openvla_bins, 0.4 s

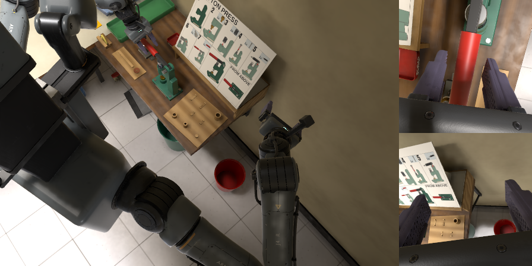R 240 -46 908, 30 -47 83, 79 61 6, 94. L -210 -364 1319, 32 46 83, -75 65 -7, 46. Base. Camera 1310, 3 -36 -93

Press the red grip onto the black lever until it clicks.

128 128 128 128 128 128 255 129 128 87 120 127 128 251 128 128 128
